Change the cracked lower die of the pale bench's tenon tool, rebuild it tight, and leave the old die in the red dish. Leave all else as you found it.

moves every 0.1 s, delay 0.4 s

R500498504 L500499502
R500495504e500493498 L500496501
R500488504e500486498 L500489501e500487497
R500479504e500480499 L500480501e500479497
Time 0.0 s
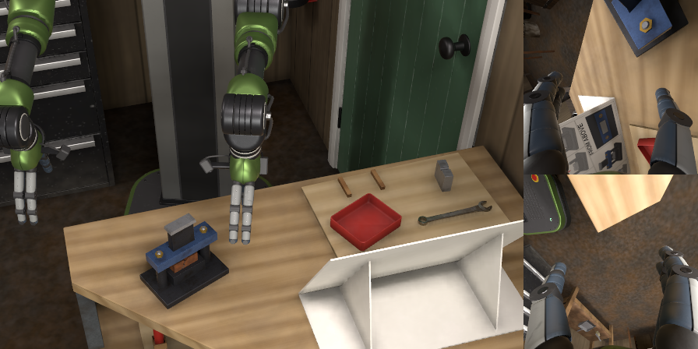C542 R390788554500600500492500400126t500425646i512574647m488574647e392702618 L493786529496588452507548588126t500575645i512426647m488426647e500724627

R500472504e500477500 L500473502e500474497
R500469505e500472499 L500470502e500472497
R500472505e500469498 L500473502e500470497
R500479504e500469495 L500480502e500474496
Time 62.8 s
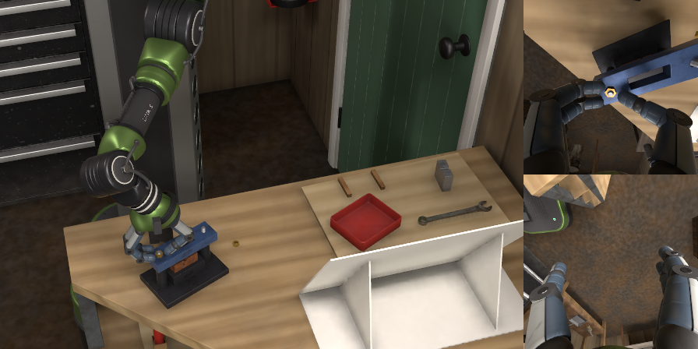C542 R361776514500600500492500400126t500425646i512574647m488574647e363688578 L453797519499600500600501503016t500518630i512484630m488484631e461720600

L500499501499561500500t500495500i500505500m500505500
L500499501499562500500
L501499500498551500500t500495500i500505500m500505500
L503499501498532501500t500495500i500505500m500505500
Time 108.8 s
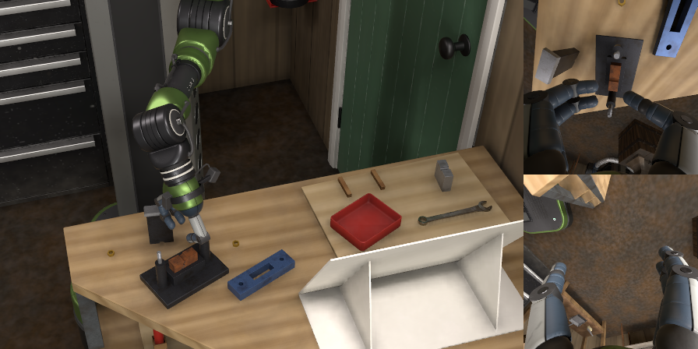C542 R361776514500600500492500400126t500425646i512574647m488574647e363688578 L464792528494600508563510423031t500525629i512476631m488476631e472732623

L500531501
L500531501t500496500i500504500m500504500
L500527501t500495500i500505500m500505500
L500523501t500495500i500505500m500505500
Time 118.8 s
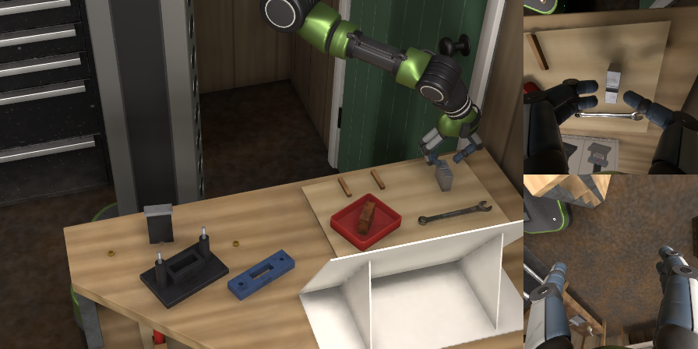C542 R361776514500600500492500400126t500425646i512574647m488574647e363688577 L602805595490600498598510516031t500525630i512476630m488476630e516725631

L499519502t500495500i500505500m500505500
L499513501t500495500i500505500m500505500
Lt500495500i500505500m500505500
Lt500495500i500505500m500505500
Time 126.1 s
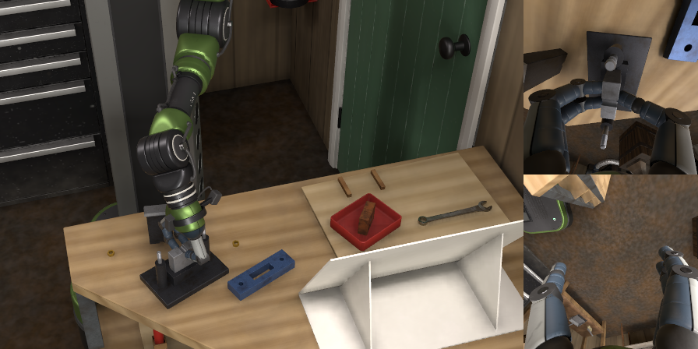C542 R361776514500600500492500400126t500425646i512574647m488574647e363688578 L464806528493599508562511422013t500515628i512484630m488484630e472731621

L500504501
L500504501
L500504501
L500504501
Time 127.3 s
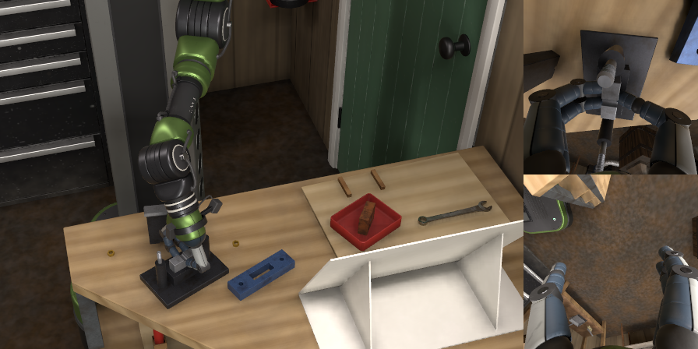C542 R361776514500600500492500400126t500425646i512574647m488574647e363688578 L464811528493599508562511422013t500515628i512484629m488484629e472731620

L500500501500500500500t500502500i500498500m500498500
L500496501t500503500i500497500m500498500
L500490501t500504500i500496500m500497500
L500481501t500508500i500494500m500494500
L501473502t500506500
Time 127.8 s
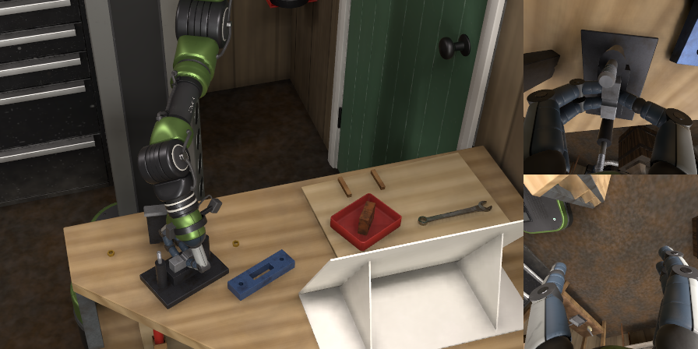C542 R361776514500600500492500400126t500425646i512574647m488574647e363688577 L464811528493599508563511423017t500517629i512482630m488482630e472730620

L505461502
L512453501t500504501i500496501m500496501
L526453500t500510503i500490503m500490503
L539460500500500499500
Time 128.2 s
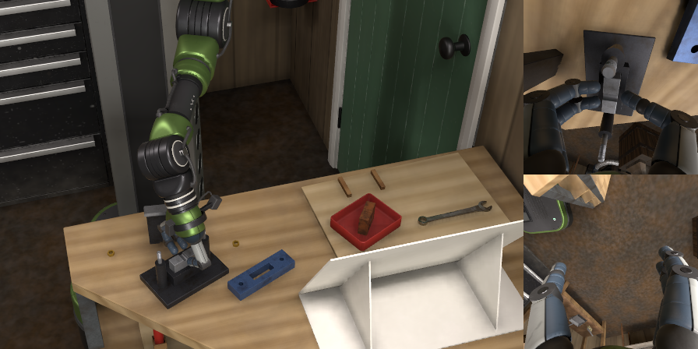C542 R361776514500600500492500400126t500425646i512574647m488574647e363688578 L464806528493599508562511423030t500524629i512477630m488477630e472731621

L552474500499500499500m500494501
L558487499499500498500t500502500i500498500
L560503499
L556516499499500498500
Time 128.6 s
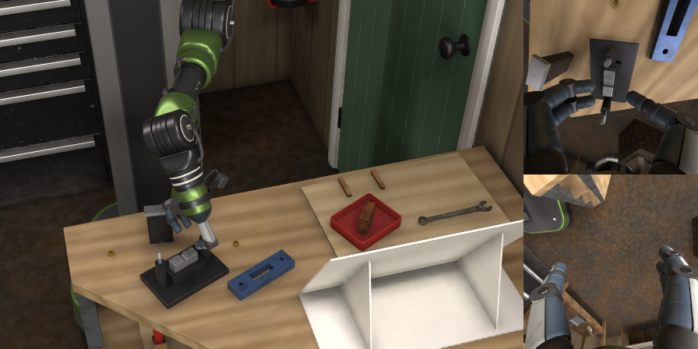C542 R361776514500600500492500400126t500425646i512574647m488574647e363688578 L471791528493599507562510423046t500533631i512469632m488469633e474732624

L547532499
L536544500498500499500
L524549501
L514547501
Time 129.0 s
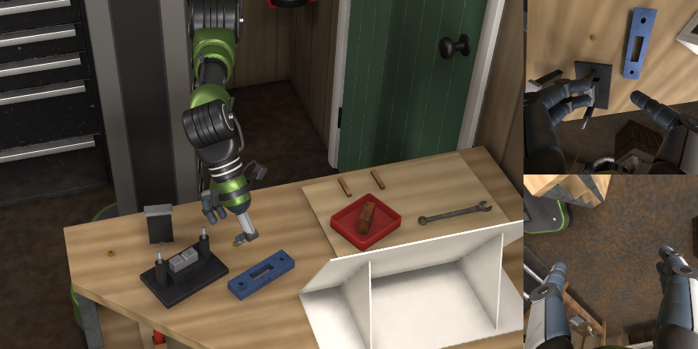C542 R361776514500600500492500400126t500425646i512574647m488574647e363688577 L491791527494600507563509422050t500534631i512467633m488467632e478732624

L506537501
L502527501
L500515502
hold
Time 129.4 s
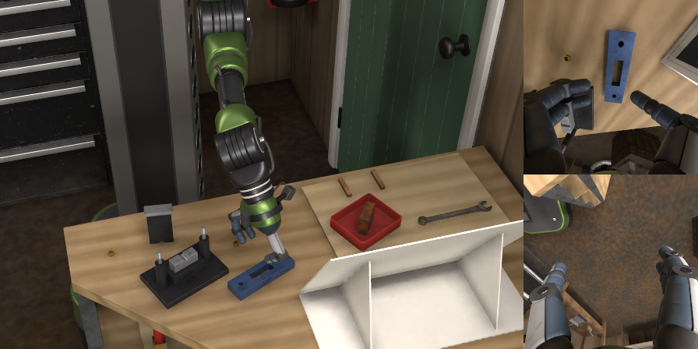C542 R361776514500600500492500400126t500425646i512574647m488574647e363688578 L501806527495600506563508422050t500534631i512467633m488467632e481731622

L500501501
hold
hold
hold
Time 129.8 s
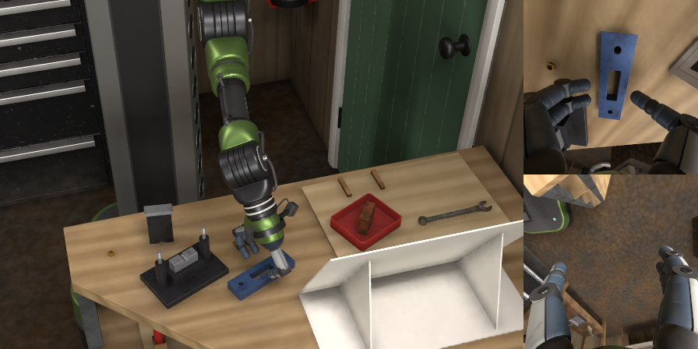C542 R361776514500600500492500400126t500425646i512574647m488574647e363688578 L501813527495600505563507422050t500534631i512467633m488467632e481731620

L499506500
L499514500500501499500t500496498i500504498m500504498
L499519500t500495498i500505498m500505498
L500518501
L500512501500500500500t500495500i500506500m500505500
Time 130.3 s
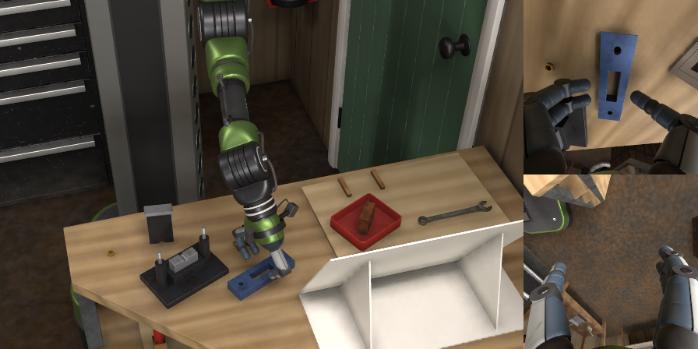C542 R361776514500600500492500400126t500425646i512574647m488574647e363688578 L501814527495600505563507422050t500534631i512467633m488467632e481731620

Lt500499500i500505500m500505500
L500501501i500502500m500505500
Lt500495498i500503499m500503499
Lt500487494i500508497m500507497
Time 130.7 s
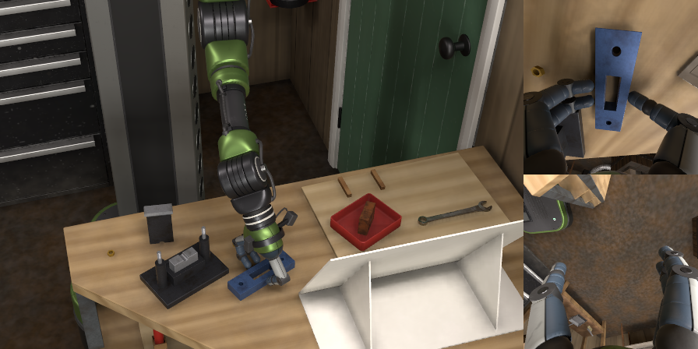C542 R361776514500600500492500400126t500425646i512574647m488574647e363688578 L501820526496600505562507422040t500530630i512472631m488472631e482729617

Lt500480489i500514494m500512494
Lt500480489i500515494m500514494
Li500515494m500515494
hold
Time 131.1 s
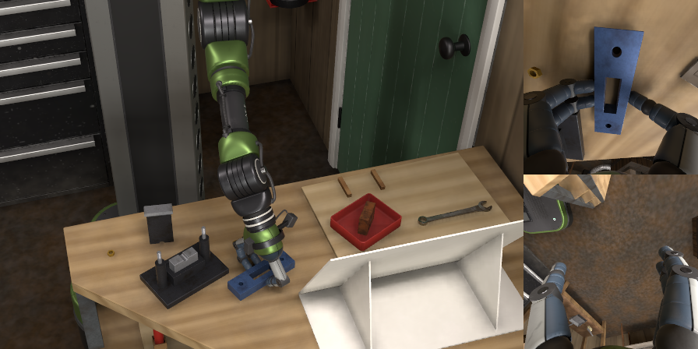C542 R361776514500600500492500400126t500425646i512574647m488574647e363688578 L501820526496600505562507422037t500528629i512474631m488474631e482729616

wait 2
L499491502
L499481501
L496466500
L491453499
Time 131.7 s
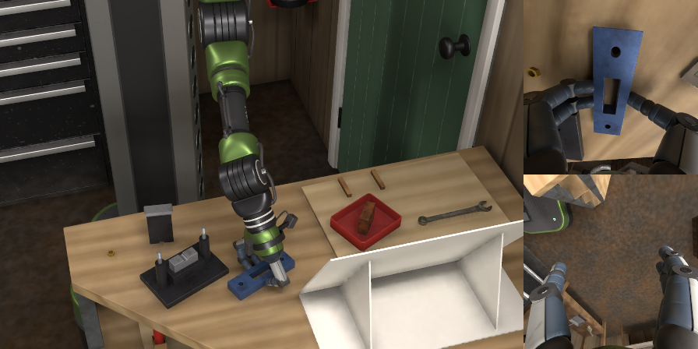C542 R361776514500600500492500400126t500425646i512574647m488574647e363688578 L501821526496600506562507422035t500527628i512474630m488474630e482729616

L482445500
L472444498
L461451497
L452460495
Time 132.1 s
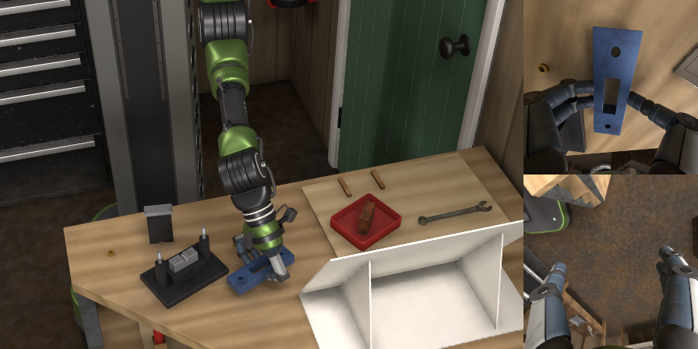C542 R361776514500600500492500400126t500425646i512574647m488574647e363688578 L500813526496600505562507422035t500527628i512474630m488474630e481731620

L445470495
L442477495
L445483496
L450488496
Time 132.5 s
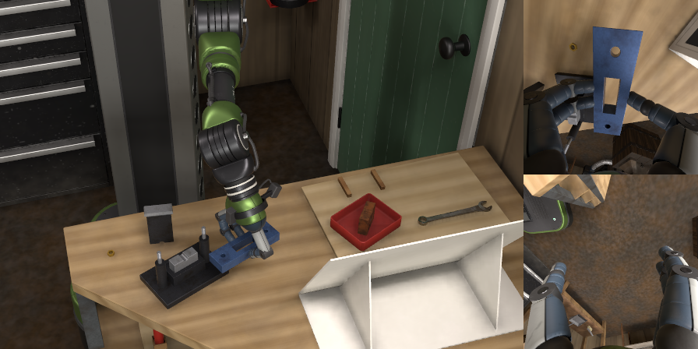C542 R361776514500600500492500400126t500425646i512574647m488574647e363688578 L489797525496600505562507422035t500527628i512474630m488474630e478732623

L462494498
L474499499t500482491i500516493
L487500500
hold
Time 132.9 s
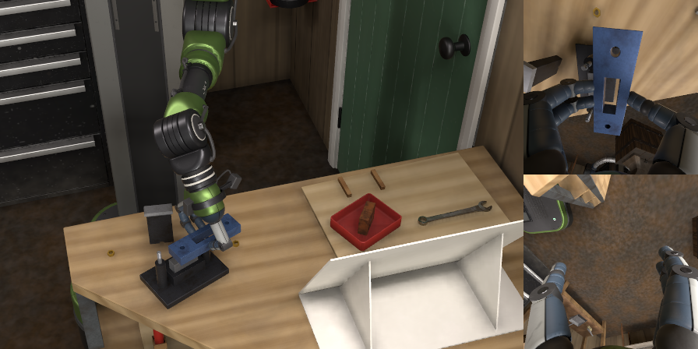C542 R361776514500600500492500400126t500425646i512574647m488574647e363688578 L470791523496600505562507422035t500527628i512474630m488474630e473731620

L499498501
hold
L500497501
hold
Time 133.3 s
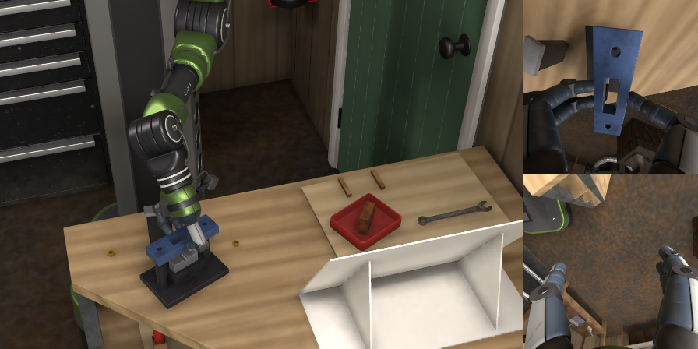C542 R361776514500600500492500400126t500425646i512574647m488574647e363688578 L464792522496600506562507422035t500527628i512474630m488474630e471730619

L500497502
L499497504501500500500
L499498506501500501500
L498498507502500501500
L499498508
L499498508502500501500
L499498508
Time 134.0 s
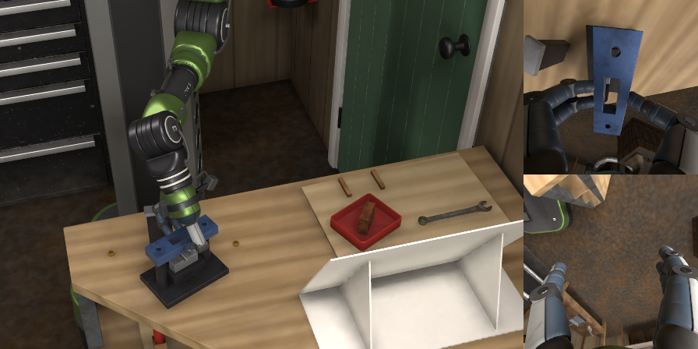C542 R361776514500600500492500400126t500425646i512574647m488574647e363688578 L463792523495600506562508422035t500527628i512474630m488474630e471730619

L498498507501500501500
L498499506501500501500
L499501505
L500503504t500482492m500515493
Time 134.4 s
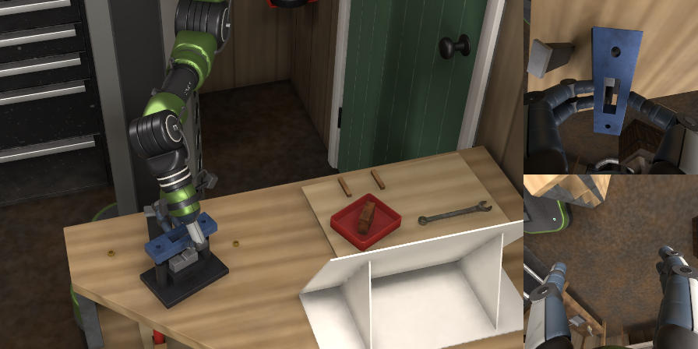C542 R361776514500600500492500400126t500425646i512574647m488574647e363688578 L463792525494599508562510422035t500527628i512474630m488474630e471731620

L500504503
L500504502
L500503501
L500503501
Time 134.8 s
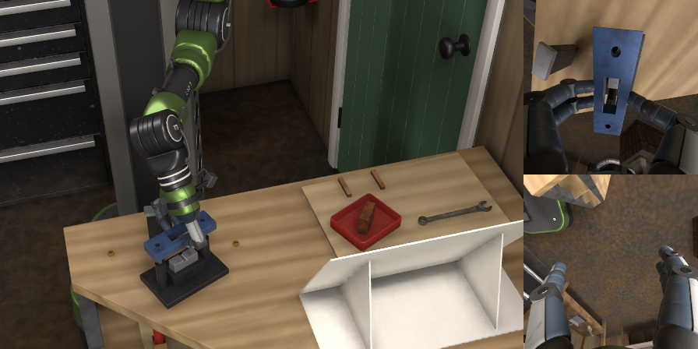C542 R361776514500600500492500400126t500425646i512574647m488574647e363688578 L463794527493599509562512422035t500527628i512474630m488474630e471731621

L500503501
L500504501
L500503501
L500503501
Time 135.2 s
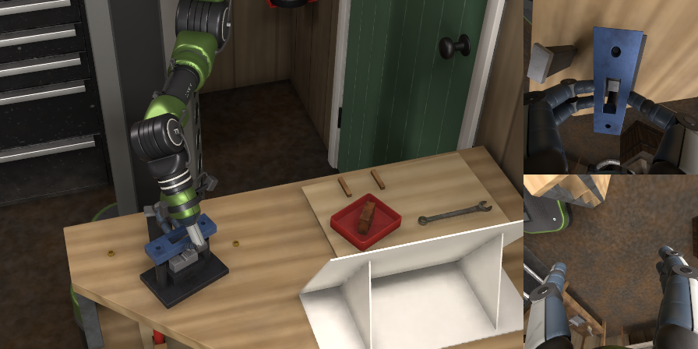C542 R361776514500600500492500400126t500425646i512574647m488574647e363688578 L463796527493599510562512422035t500527629i512474630m488474630e471731621

L500503501
L500504502
L500504501
L500503501
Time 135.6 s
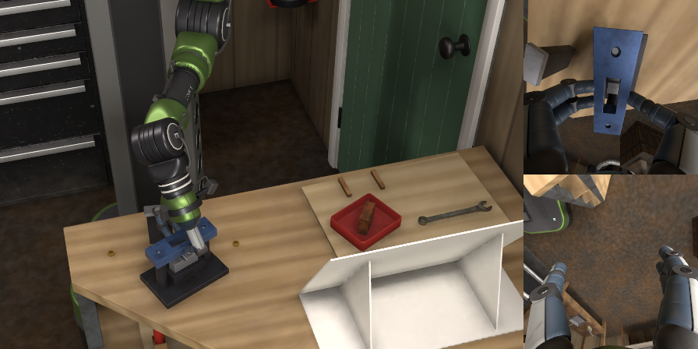C542 R361776514500600500492500400126t500425646i512574647m488574647e363688578 L463798527493599509562512422035t500527629i512474630m488474630e471731621

L500503501
L500502501
hold
hold
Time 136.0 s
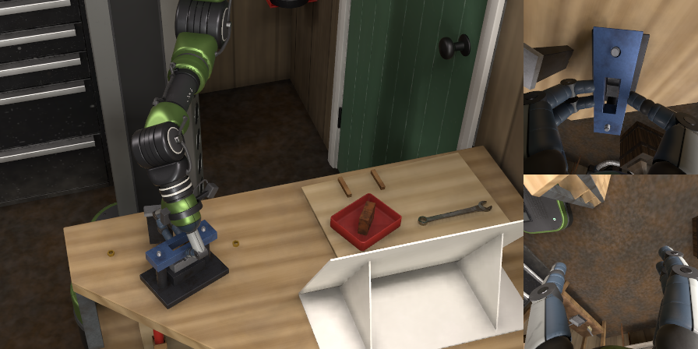C542 R361776514500600500492500400126t500425646i512574647m488574647e363688578 L463801527493599510562512422035t500527629i512474630m488474630e471731620

hold
L500497501
hold
hold
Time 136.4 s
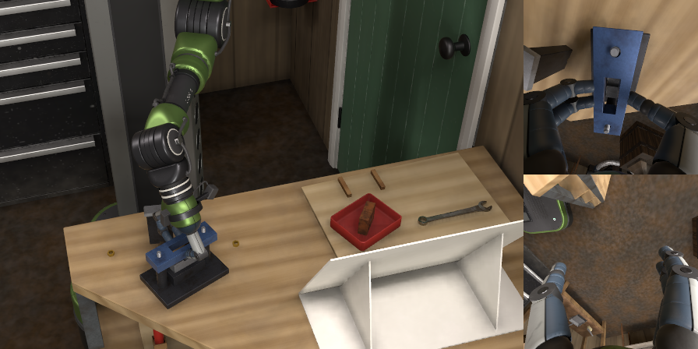C542 R361776514500600500492500400126t500425646i512574647m488574647e363688578 L463801527493599509562511422035t500527629i512474630m488474630e471731620

hold
hold
hold
Lt500484493i500515493m500514494
L500500502t500493497i500507497m500507497
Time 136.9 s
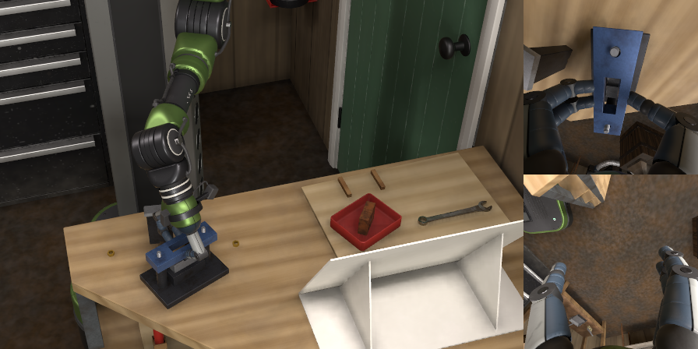C542 R361776514500600500492500400126t500425646i512574647m488574647e363688578 L463801527493599509562511422035t500527629i512474630m488474630e471731620

Lt500501500i500500501m500500501
L500499501t500502500i500498500m500498500
L500496501t500502500i500497500m500497500
L500491501t500503500i500497499m500497499
L500484501t500505503i500495501m500495501
L500476502i500496502m500496502
L496462503500498500500
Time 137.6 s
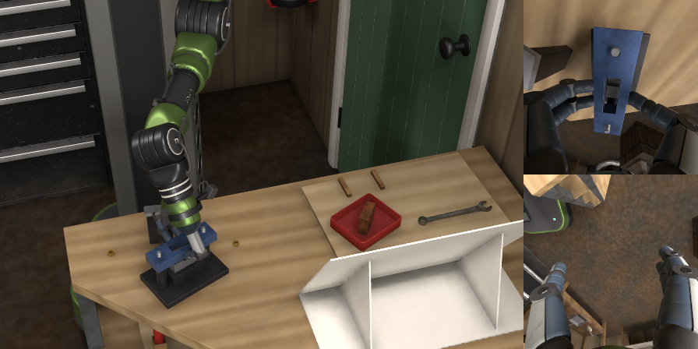C542 R361776514500600500492500400126t500425646i512574647m488574647e363688578 L462801527494599509562511422040t500529629i512472631m488472631e471731620

L490451506500495500500
L477448511500488500500
L463453516501482500500t500496498i500504498m500504498
L451467521501475500500t500488498i500512498m500512498
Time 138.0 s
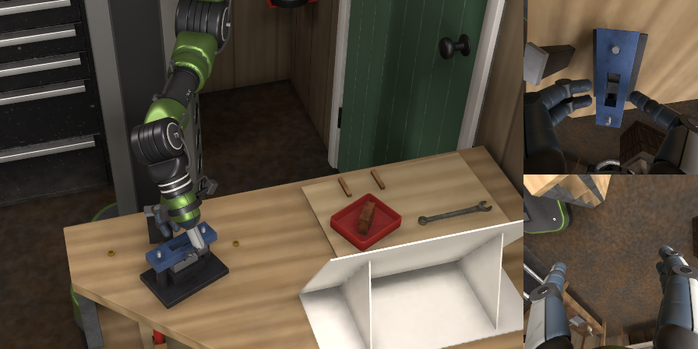C542 R361776514500600500492500400126t500425646i512574647m488574647e363688578 L462795527493599509562511422049t500534631i512467632m488467632e471731621

L444481523501470501500
L445497523500467501500t500489499i500511499m500511499
L450509521500465501500t500494500i500506500m500505500
L460521518500464500500t500499500i500501500m500501500
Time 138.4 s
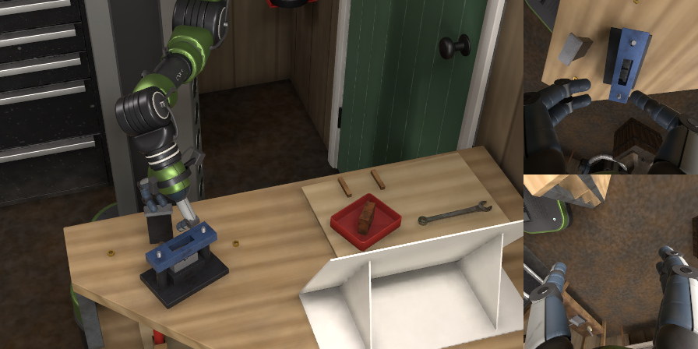C542 R361776514500600500492500400126t500425646i512574647m488574647e363688578 L454779530492599508573511432046t500532631i512469632m488469631e468731621

L469528514501463500500t500496498i500503499m500503499
L477533511501463501500t500498500i500502500m500502500
L483537509500463501500t500497498i500503499m500502499
L487540507500464501500t500494497i500504498m500504498
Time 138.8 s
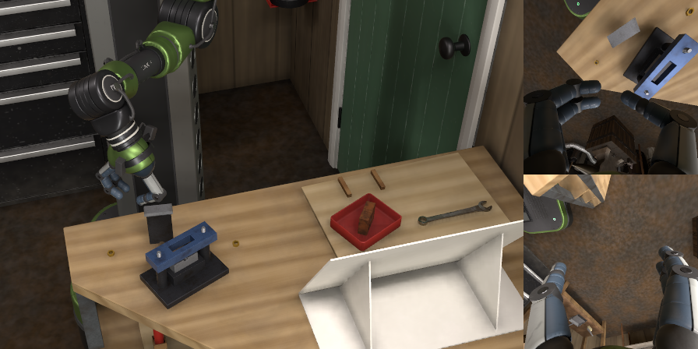C542 R361776514500600500492500400126t500425646i512574647m488574647e363688577 L436778538489599504593512465022t500520630i512481631m488480631e462729620

L490542506500464501500t500501500i500500501m500500501
L492543505500463501500t500502502i500499501
L494544505500463501500m500499501
L497543504500466500500
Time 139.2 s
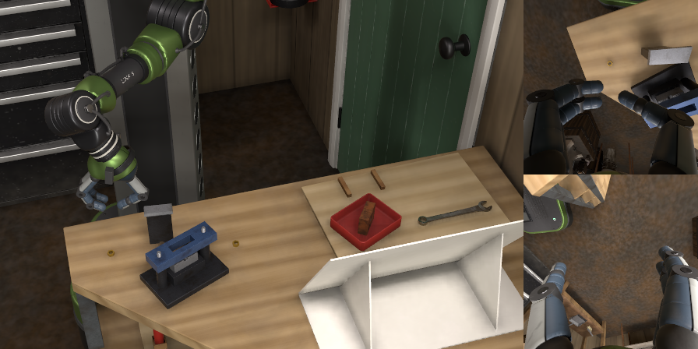C542 R361776514500600500492500400126t500425646i512574647m488574647e363688578 L428790541487599499599513507017t500517628i512483630m488482630e458727616

L499539503500470500500
L500531502499476500500
L500522502499482501500
L500513502500489501500
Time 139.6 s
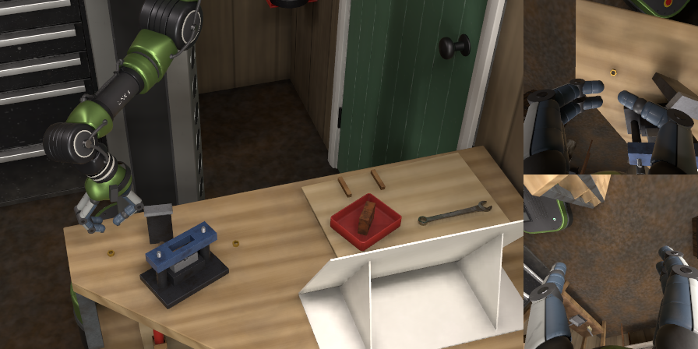C542 R361776514500600500492500400126t500425646i512574647m488574647e363688578 L425805542488599494587513548018t500518629i512483631m488483631e455724610

hold
hold
hold
hold
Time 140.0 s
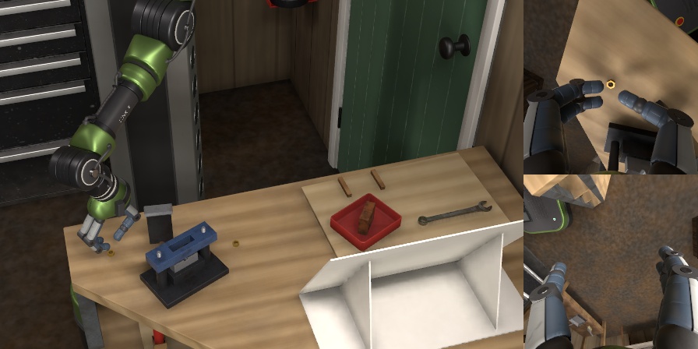C542 R361776514500600500492500400126t500425646i512574647m488574647e363688578 L424816542491599490571513569018t500518630i512483631m488483630e453721605

L501505500499501500500
L501511500
L501514500
L500512501t500496500i500504500m500504500
L501507501t500495500i500505500m500505500
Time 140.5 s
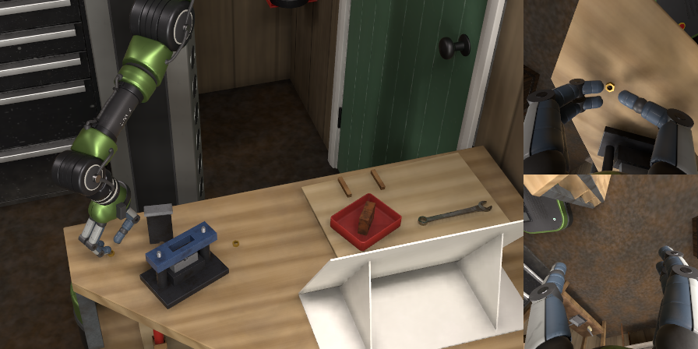C542 R361776514500600500492500400126t500425646i512574647m488574647e363688578 L424817542490599491569513571018t500518630i512483631m488483630e453720604

Lt500495500i500505500m500505500
L501501502t500496501i500505500m500505500
Lt500496501i500505500m500505500
Lt500496501i500505500m500505500
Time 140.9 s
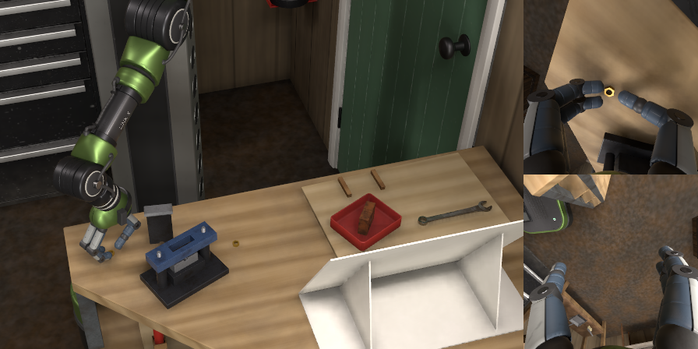C542 R361776514500600500492500400126t500425646i512574647m488574647e363688578 L424821542490599490569514571014t500516629i512485631m488485630e451717600

Lt500496501i500505500m500505500
Lt500501501i500501500m500503500
Lt500499499i500502498m500501498
Lm500501498
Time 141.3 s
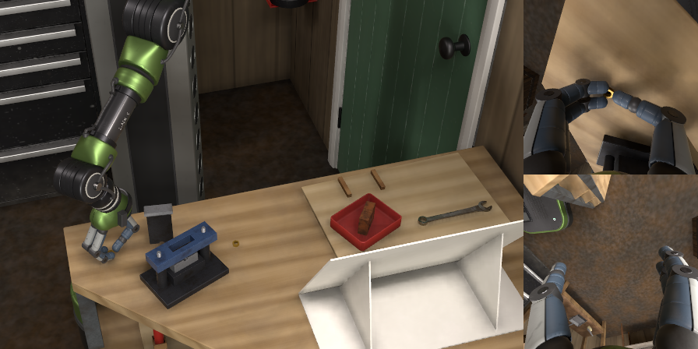C542 R361776514500600500492500400126t500425646i512574647m488574647e363688577 L424822542491599490569514571002t500510629i512490631m488490631e451716600

hold
Li500502499
L501500502
L501496502
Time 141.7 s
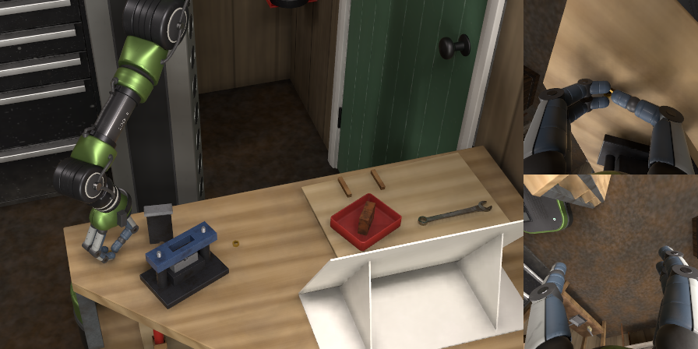C542 R361776514500600500492500400126t500425646i512574647m488574647e363688577 L424822542490599490569514571001t500509629i512491631m488491631e451716600

L501487502
L502474500
L504461499499501501500
L509451496
L515445492498502502500
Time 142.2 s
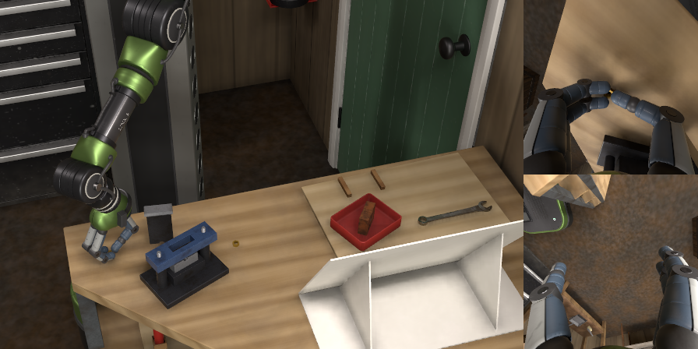C542 R361776514500600500492500400126t500425646i512574647m488574647e363688578 L424821542490599490569514571001t500509629i512491631m488491630e451718601

L524447484
L532455476498502502500
L540466469498502502500
L545477464498503502500
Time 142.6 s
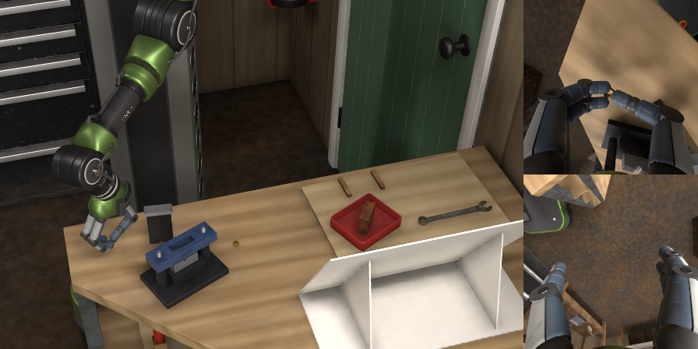C542 R361776514500600500492500400126t500425646i512574647m488574647e363688578 L426808541489599489570515570001t500509629i512491631m488491630e457724609

L546486463
L544492466499502501500
L537497472
L527502481499501500500
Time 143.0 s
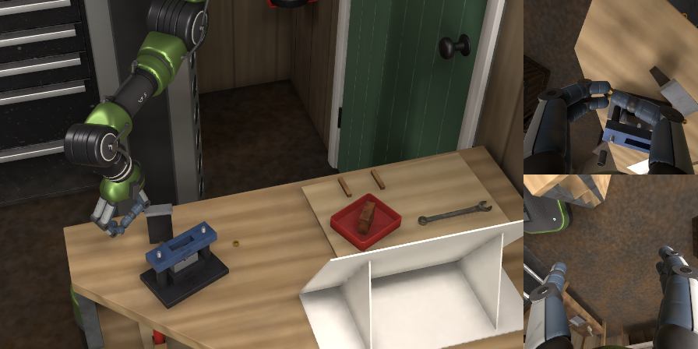C542 R361776514500600500492500400126t500425646i512574647m488574647e363688577 L436794532486598487571519568001t500509629i512491631m488491630e462724607

L516504489499501500500
hold
hold
hold
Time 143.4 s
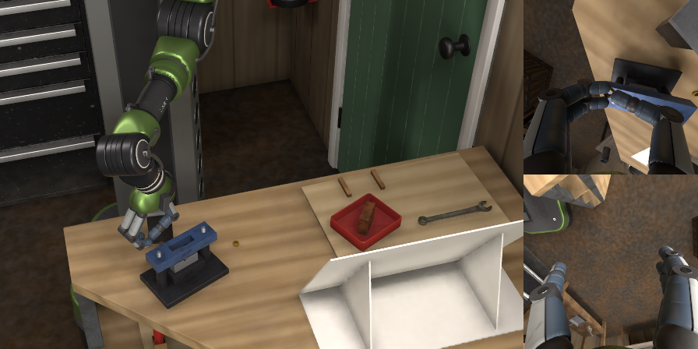C542 R361776514500600500492500400126t500425646i512574647m488574647e363688578 L450792521485598487572520566001t500509629i512491631m488491630e466720600

hold
L501501502497500502500
L501502502496500504500
L501504503495500505500
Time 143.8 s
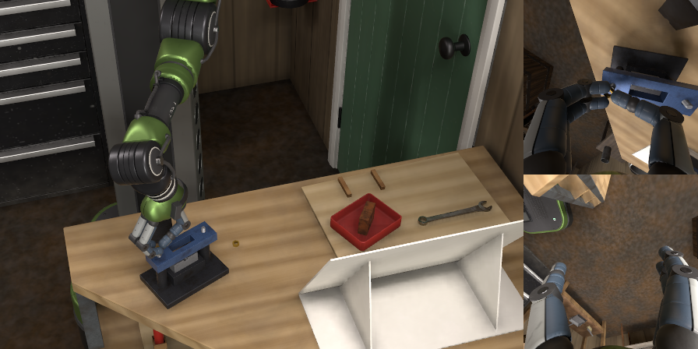C542 R361776514500600500492500400126t500425646i512574647m488574647e363688578 L453793519484598486573521565001t500509629i512491631m488491630e466720599

L500504502
L500505502498500502500
L500505501
hold
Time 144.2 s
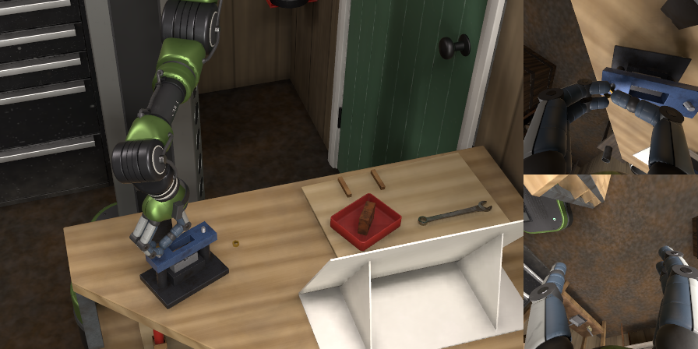C542 R361776514500600500492500400126t500425646i512574647m488574647e363688578 L453794519481597483572525564001t500509629i512491631m488491630e467721601

hold
Lt500502500i500499499m500499500
Lt500505501i500495500m500495500
Lt500508501i500493500m500493500
